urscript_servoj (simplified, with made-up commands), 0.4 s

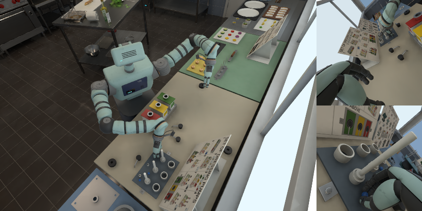R joints 101 32 -82 84 104 -124 163, 594 -63 19, 0 0 -100, 68 -74 0, 7, tips 13 30 104, 20 49 105, 5 50 105. L joints 95 121 -59 113 152 -83 8, 413 380 250, 0 0 -100, -82 58 0, 46, tips 13 -10 104, 20 -68 106, 5 -68 105. Torso joints 168. Base. Camera 1020 -205 1019, -59 24 -77, 45 89 -7
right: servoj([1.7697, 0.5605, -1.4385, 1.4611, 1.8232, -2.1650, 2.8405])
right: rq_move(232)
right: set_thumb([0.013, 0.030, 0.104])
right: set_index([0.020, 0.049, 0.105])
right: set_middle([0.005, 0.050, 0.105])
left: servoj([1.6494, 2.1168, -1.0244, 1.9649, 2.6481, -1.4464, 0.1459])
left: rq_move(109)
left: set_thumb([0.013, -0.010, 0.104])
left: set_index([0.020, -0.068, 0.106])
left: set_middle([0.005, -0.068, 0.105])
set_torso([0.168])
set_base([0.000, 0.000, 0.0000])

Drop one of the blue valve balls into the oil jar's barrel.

right: servoj([1.8275, 0.6096, -1.4163, 1.5256, 1.8808, -2.1908, 2.8012])
right: rq_move(255)
right: set_thumb([0.014, 0.038, 0.102])
right: set_index([0.019, 0.045, 0.104])
right: set_middle([0.005, 0.044, 0.102])
left: servoj([1.6500, 2.1188, -1.0240, 1.9668, 2.6490, -1.4463, 0.1462])
left: rq_move(110)
left: set_index([0.020, -0.069, 0.106])
set_base([0.000, 0.000, 0.0002])
